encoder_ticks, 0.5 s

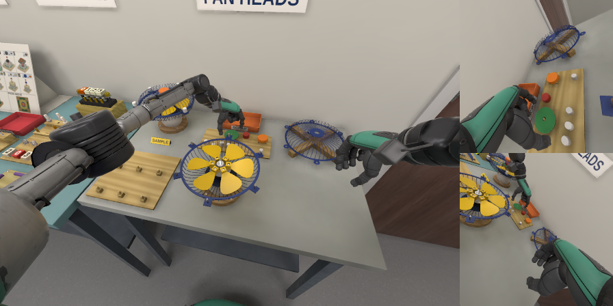R joints 68 72 -64 131 64 -65 36, 427 -174 173, 0 0 -100, 90 43 0, 30, tips 15 24 125, 21 69 126, 4 70 126, -12 70 122, -27 72 109. L joints 73 22 -67 40 92 -55 -43, 674 149 52, 1 -2 -100, -65 76 -2, 49, tips 15 -3 125, 15 -90 126, 7 -43 74, -10 -40 66, -21 -39 60. Torso joints 305. Base. Head 13 42. Camera 110 19 512, 68 17 -72, 22 -97 -1
2821,2869,1315,3544,2778,1310,2455,30,15,24,125,21,69,126,4,70,126,-12,70,122,-27,72,109,2881,2295,1281,2505,3095,1427,1558,49,15,-3,125,15,-90,126,7,-43,74,-10,-40,66,-21,-39,60,305,0,0,2048,2196,2527

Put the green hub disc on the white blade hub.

2821,2869,1315,3544,2779,1310,2455,30,15,24,125,21,69,126,4,70,125,-12,70,121,-27,72,109,2860,2271,1292,2458,3098,1445,1516,49,15,-3,125,15,-90,126,7,-43,74,-10,-40,65,-21,-39,60,305,0,0,2048,2195,2526
